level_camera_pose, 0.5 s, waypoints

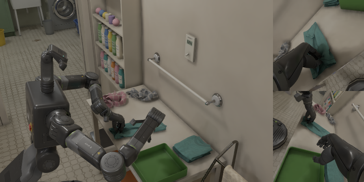R 33 948 1153, 0 100 0, -19 0 98, 44, tips 15 17 124, 21 77 125, 4 77 126, -13 77 122, -27 79 109. L -134 1084 1374, 0 100 0, -95 0 -31, 0, tips 14 -39 125, 21 -54 126, 4 -51 124, -13 -47 122, -28 -49 110. Base. Camera 1841, -1 50 86, 100 2 0
R508737538500600500481500598044t500500500i500500500m500500500r500500500l500500500 L467771594500600500405500469000t500500500i500500500m500500500r500500500l500500500 B500500500

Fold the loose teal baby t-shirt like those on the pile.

R508737538500600500481500598045m500499500 L467772594499600500405500469000t505467483i498519491m500507497
